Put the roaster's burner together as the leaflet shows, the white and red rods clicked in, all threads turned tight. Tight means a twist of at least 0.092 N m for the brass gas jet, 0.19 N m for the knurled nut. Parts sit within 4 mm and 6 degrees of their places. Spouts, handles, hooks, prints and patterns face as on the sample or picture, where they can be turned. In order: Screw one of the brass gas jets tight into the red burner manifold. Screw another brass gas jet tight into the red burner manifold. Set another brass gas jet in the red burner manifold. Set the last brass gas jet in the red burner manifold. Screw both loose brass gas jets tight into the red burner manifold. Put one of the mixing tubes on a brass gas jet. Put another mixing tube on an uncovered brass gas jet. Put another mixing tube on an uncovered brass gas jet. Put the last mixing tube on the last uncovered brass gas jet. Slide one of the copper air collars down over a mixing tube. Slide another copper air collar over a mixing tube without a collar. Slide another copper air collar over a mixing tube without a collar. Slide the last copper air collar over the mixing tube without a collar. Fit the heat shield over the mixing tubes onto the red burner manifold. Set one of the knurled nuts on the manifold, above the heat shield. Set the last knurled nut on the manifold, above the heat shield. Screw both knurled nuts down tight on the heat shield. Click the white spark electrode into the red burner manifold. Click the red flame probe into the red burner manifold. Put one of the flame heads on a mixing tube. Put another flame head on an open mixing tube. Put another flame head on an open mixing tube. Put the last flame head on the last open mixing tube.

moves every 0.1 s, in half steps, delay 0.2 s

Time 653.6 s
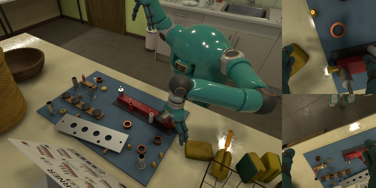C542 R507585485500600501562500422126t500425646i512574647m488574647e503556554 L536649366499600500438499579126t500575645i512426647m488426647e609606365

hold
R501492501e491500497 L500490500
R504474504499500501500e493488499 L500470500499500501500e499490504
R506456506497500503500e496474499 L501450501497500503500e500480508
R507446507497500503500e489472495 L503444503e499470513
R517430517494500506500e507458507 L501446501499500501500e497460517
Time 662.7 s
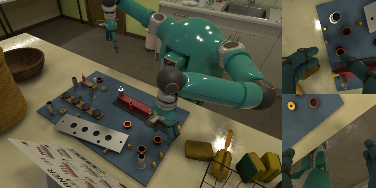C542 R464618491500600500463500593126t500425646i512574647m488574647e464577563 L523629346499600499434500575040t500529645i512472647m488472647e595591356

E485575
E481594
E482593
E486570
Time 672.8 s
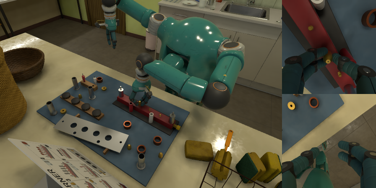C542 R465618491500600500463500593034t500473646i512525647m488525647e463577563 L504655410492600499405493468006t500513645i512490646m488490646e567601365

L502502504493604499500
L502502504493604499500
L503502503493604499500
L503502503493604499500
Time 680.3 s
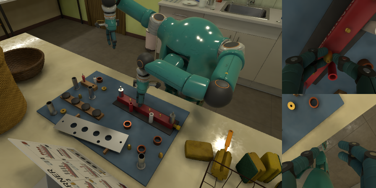C542 R464618491500600500463500593034t500473646i512525647m488525647e463577563 L504654409492600499486498401006t500513645i512490646m488489646e568598364

L499498501490608499500
L499498501491610498500
L499498501491610498500
L499498501493610499500
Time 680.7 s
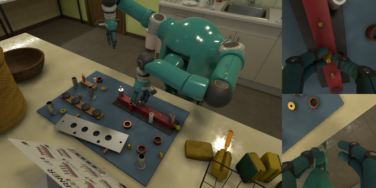C542 R465618491500600500463500593034t500473646i512525647m488525647e463577563 L504654409491600499418492443006t500513645i512490646m488489646e568598364

L500498503492610500500
L500500503492610500500
L501500501491610498500e501492501
L501498501491608498500
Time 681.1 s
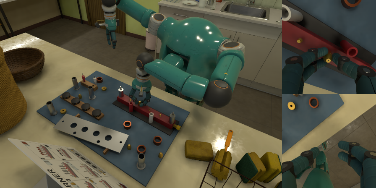C542 R464618491500600500463500593034t500473646i512525647m488525647e463577563 L504654410492600499403492522006t500513645i512490646m488489646e568598364

L501498501492608500500
L501500501492610501500
L501500501493610499500
L501498501491608498500
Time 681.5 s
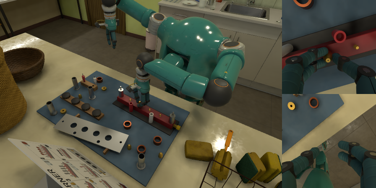C542 R464618491500600500463500593034t500473646i512525647m488525647e464577563 L504654410492600500450496586006t500513645i512490646m488489646e568597365

L500498500490610499500
L500500500492610500500
L501500499493608499500
L501500499491610498500
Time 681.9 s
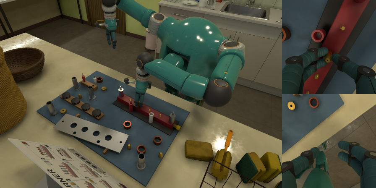C542 R464618491500600500463500593034t500473646i512525647m488525647e464577563 L504654410492600499530503595006t500513645i512490646m488489646e568598365

L501500499491610498500
L501498499493602499500
L500498500494564500500
hold
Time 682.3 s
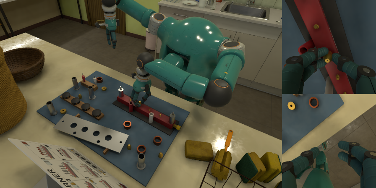C542 R465618491500600500463500593034t500473646i512525647m488525647e464577563 L505654410493600499590507543006t500513645i512491646m488489646e568598365

L500500500500504500500
hold
hold
Lt500490495i500507497m500507497
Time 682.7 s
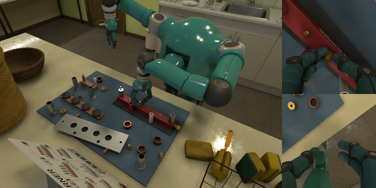C542 R465618491500600500463500593034t500473646i512525647m488525647e464577563 L505654410492600499598508515006t500513645i512491646m488489646e568598364

Lt500497499i500502499m500503499
Lt500501500i500499500m500499500
Lt500502500i500498500m500498500
Lt500503500i500497500m500497500
Lt500504500i500496500m500496500
hold
Lt500501500i500496500
L500498500500496500500t500501500i500497500
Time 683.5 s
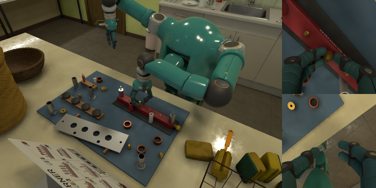C542 R464618491500600500463500593034t500473646i512525647m488525647e464577563 L505654410492600499598508516013t500517645i512487646m488485646e568598364

L500492500500484500500i500497500m500499500
L500486500503466500500e500486500
L499488501504438501500e500486500
L499494501507412501500e500494500
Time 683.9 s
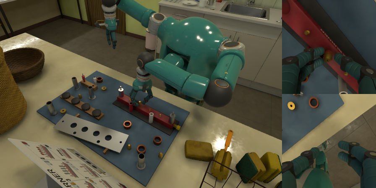C542 R465618491500600500463500593034t500473646i512525647m488525647e464577563 L505654410492600499598508521018t500518645i512483646m488483646e568597364

L499496501509400502500
L499496499509396502500
L499498499507396501500
L499498501507398501500
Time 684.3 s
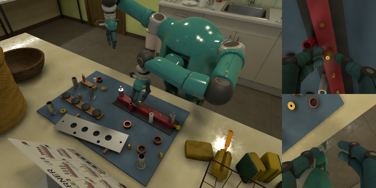C542 R465618491500600500463500593034t500473646i512525647m488525647e464577563 L505652410492600499569506572019t500519645i512482646m488482646e568596364

L499498501509398502500
L499496499509396502500
L500498497508396500500e500492500
L499498499508398500500
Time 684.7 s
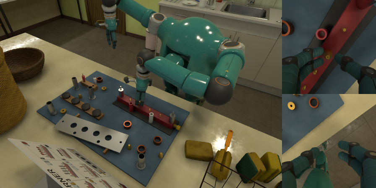C542 R464618491500600500463500593034t500473646i512525647m488525647e464577563 L504651410492600499499500600019t500519645i512482646m488482646e568596364

L499500499507398501500
L500500500507398501500
L500500500509396502500
L500500500509396502500
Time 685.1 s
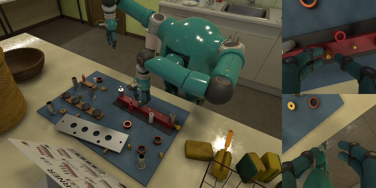C542 R464618491500600500463500593034t500473646i512525647m488525647e463577563 L504651410492600500429494570019t500519645i512482646m488482646e568595365

L501500499507398501500
L501500499507398501500
L501502499507396501500e500492500
L501502499507396501500
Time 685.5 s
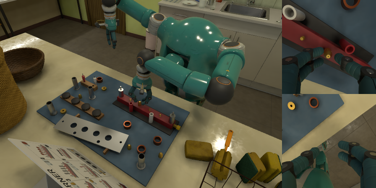C542 R465618491500600500463500593034t500473646i512525647m488525647e464577563 L504651410491600499400491500019t500519645i512482646m488482646e568595364

L500502500509398502500
L500502500509398502500
L501502499508396500500
L501502499508396500500
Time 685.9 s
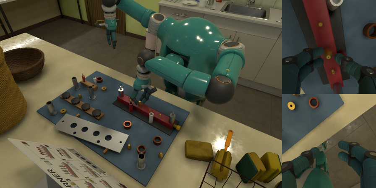C542 R464618491500600500463500593034t500473646i512525647m488525647e463577563 L504651410491600499429493430019t500519645i512482646m488482646e569594364

L501504501507398501500
L501504501507402501500
L501510501507424501500
L500514500504452501500
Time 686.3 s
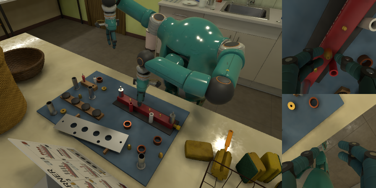C542 R464618491500600500463500593034t500473646i512525647m488525647e463577563 L505652409492600499490498401019t500519645i512482646m488482646e568594364

L500510500501476501500
hold
hold
Lt500496500i500504500m500504500
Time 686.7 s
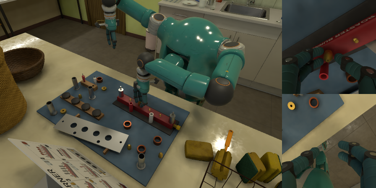C542 R465618491500600500463500593034t500473646i512525647m488525647e463577563 L505654410492600499539502408019t500519645i512482646m488482646e568596364

Li500505500
L500502500t500496500m500504500e500492503
Lt500496500i500505500m500505500e500492503
Lt500501500i500504500
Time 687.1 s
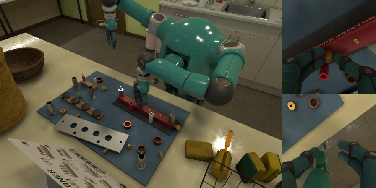C542 R465618491500600500463500593034t500473646i512525647m488525647e463577563 L505654410492600499539502408013t500516645i512486647m488485646e569596364

Lt500495498i500503499m500503499
Lt500490495i500506497m500506497
Lt500485493i500509495m500509495
L500498500500508500500t500486494i500508496m500509496
L500498500496546499500t500491497i500504499m500506498
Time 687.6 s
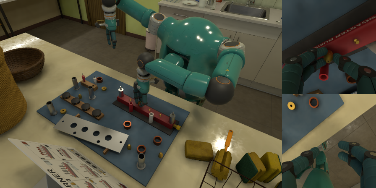C542 R464618491500600500463500593034t500473646i512525647m488525647e464577563 L505654410492600499539502408008t500514645i512490646m488488646e569595364

L497498500493586499500i500503499
L497498500493604499500m500507498
L499500501491608498500t500490496i500504498
L499500501490608499500t500488495i500506498m500508497
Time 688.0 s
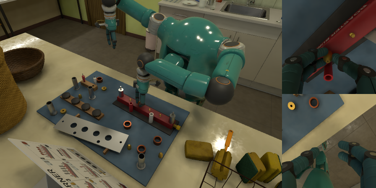C542 R464618491500600500463500593034t500473646i512525647m488525647e464577563 L505654409492600499507499400007t500513645i512490645m488488646e569595364

L499498501490608499500t500487494m500509496
L499498501491610498500t500486494i500507498m500509496
L499500501491610498500i500507497
L499500501493608499500
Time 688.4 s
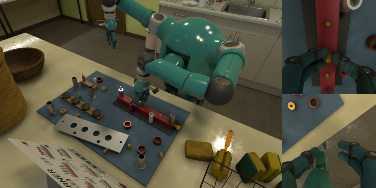C542 R464618491500600500463500593034t500473646i512525647m488525647e464577563 L504654409491600498432493427007t500513645i512491645m488489646e569596364

L500498503493608499500
L500498503490608499500e500494500
L500500503490610499500
L501500501490610499500
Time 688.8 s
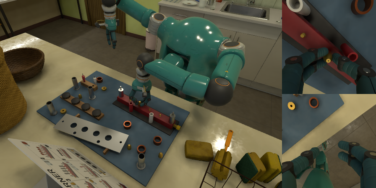C542 R464618491500600500463500593034t500473646i512525647m488525647e464577563 L504654410492600500400492500006t500513645i512491645m488489645e568596364

L501498501493608499500
L501498501493608499500
L501500501491608498500
L501500501490608499500
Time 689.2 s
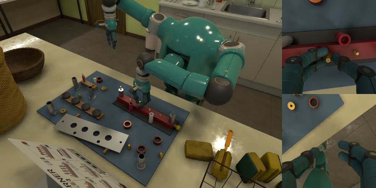C542 R464618491500600500463500593034t500473646i512525647m488525647e464577563 L504654410491600499432495573006t500513645i512490646m488489645e568596365

L503498500492608501500
L503498500493610499500e503494497
L501500499491608498500
L501500499490608499500
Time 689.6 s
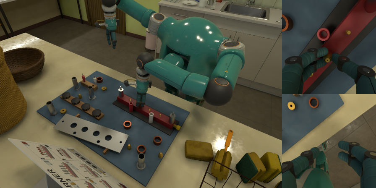C542 R464618491500600500463500593034t500473646i512525647m488525647e464577563 L504654410492600500507501600006t500513645i512490646m488489645e568596365

L501498499492602500500
L501500499496564499500
hold
hold
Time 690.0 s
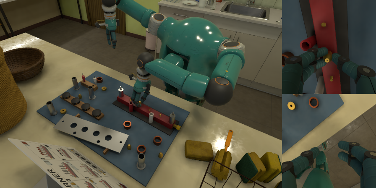C542 R465618491500600500463500593034t500473646i512525647m488525647e463577563 L505654410492600499576507564006t500512645i512490646m488489646e568596364

Lt500489495i500506497m500508497
L499498499500504500500t500492496i500504498m500506498
L499498499499524501500
L500500500497546500500t500490496i500506498m500507498
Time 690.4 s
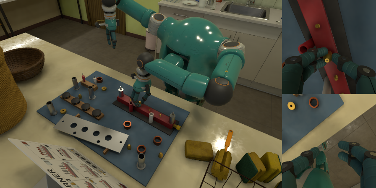C542 R465618491500600500463500593034t500473646i512525647m488525647e463577563 L505655410492600499582507556006t500512645i512490646m488488646e568596364

L500500500496556499500t500488495i500507497m500509497
L500500500496556499500t500487494i500508497m500510496
L499500499497534500500
L499498499499512501500
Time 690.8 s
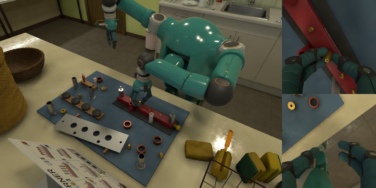C542 R465618491500600500463500593034t500473646i512525647m488525647e463577563 L505655410492600499595507531006t500512645i512490646m488488646e568596364

hold
hold
Lt500493497i500504498m500505498
Lt500499500i500500501m500501500
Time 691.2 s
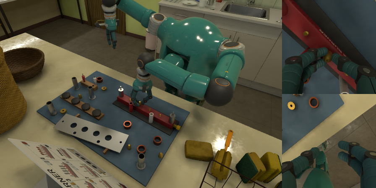C542 R465618491500600500463500593034t500473646i512525647m488525647e463577563 L505655410492600499599508515006t500512644i512490646m488488646e568596364

Lt500501500i500498500m500498500
L500500500t500502500i500497500m500497500
Lt500503499i500496499m500496499
Lm500497500
Li500498500
Lt500501501i500497501
L500496500501492499500t500501501i500497501m500499501
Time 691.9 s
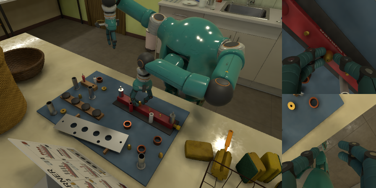C542 R464618491500600500463500593034t500473646i512525647m488525647e463577563 L505654410492600499598508515015t500517644i512486646m488484646e568596364

L500488500503476500500t500501501
L499486501504452501500t500501500m500499500
L499492501507422501500t500501500i500499500m500499500e501488501
L499496501507404501500
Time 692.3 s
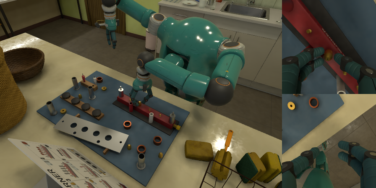C542 R464618491500600500463500593034t500473646i512525647m488525647e463577563 L505653410492600499596508528018t500518645i512483646m488483647e568596364

L500496500507398501500i500499500
L500498500507396501500
L499496499507396501500
L497496500509398502500
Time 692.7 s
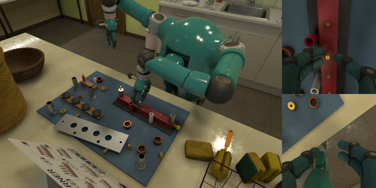C542 R465618491500600500463500593034t500473646i512525647m488525647e464577563 L505652410492600500554505584019t500519645i512482646m488482647e568594364

L497498500509398502500
L499498499507398501500
L499498499507398501500e500490500
L500498500509396502500
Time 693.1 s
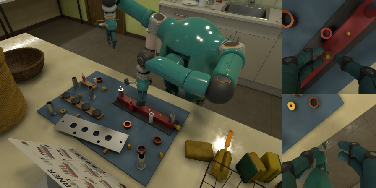C542 R465618491500600500463500593034t500473646i512525647m488525647e464577563 L504651410491600500480499598019t500519645i512482647m488482647e568594364

L501500499510396501500
L500500497510398501500
L499500499507398501500
L500500500507396501500
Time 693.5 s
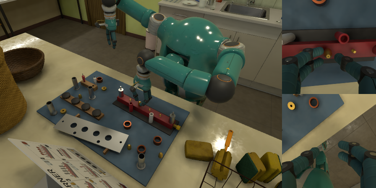C542 R465618491500600500463500593034t500473646i512525647m488525647e463577563 L504651410491600500417493555019t500519645i512482647m488482647e569593364

L501500499507396501500
L501502499507396501500e501492501
L501502499507398501500
L500502500509398502500
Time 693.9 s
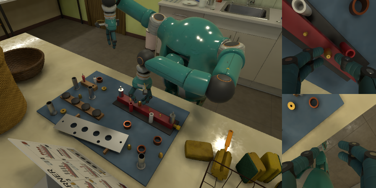C542 R464618491500600500463500593034t500473646i512525647m488525647e463577563 L504651410491600499402491480019t500519645i512482647m488482647e569593364

L500504500510398501500
L501502499510398501500
L503502500507396501500
L501502501507396501500e500492500
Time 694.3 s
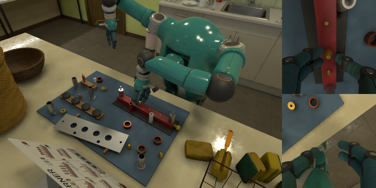C542 R464618491500600500463500593034t500473646i512525647m488525647e464577563 L504652410492600499444495418019t500519645i512482647m488482647e569592365

L501502501507398501500
L500506500507412501500
L500512500504438501500
L500514500503466500500
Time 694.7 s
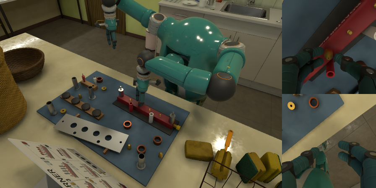C542 R464618491500600500463500593034t500473646i512525647m488525647e464577563 L505652410492600499517500401019t500519645i512482647m488482647e569591365

L501506501503486500500
hold
L500500500
hold
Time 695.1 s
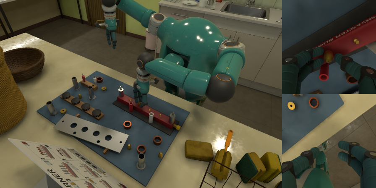C542 R464618491500600500463500593034t500473646i512525647m488525647e464577563 L505654410492600499539502408019t500519645i512482647m488482647e569592365

Lt500496500i500505500m500505500
hold
L499500499t500496500i500505500m500505500
Lt500496500i500505500m500505500
L500500500t500497499i500502499m500502499
Lt500493497i500505498m500506497
